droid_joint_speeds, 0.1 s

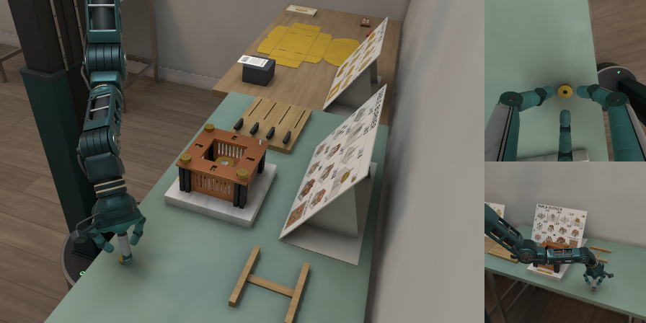R joints 61 30 56 14 -48 159, 354 -454 46, 0 0 -100, -70 71 0, 42, tips 0 -29 152, 25 15 152, -26 15 152. Torso joints 811. Base. Camera 758 -937 768, -23 75 -62, 94 33 5

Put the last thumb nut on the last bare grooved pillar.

[-0.01, 0.03, -0.20, 0.03, 0.17, -0.04, 0.72, 0.000, 0.000, 0.000, 0.000, 0.000, 0.000, 0.000, 0.000, 0.000, 0.000, 0.000, 0.000, 0.00]
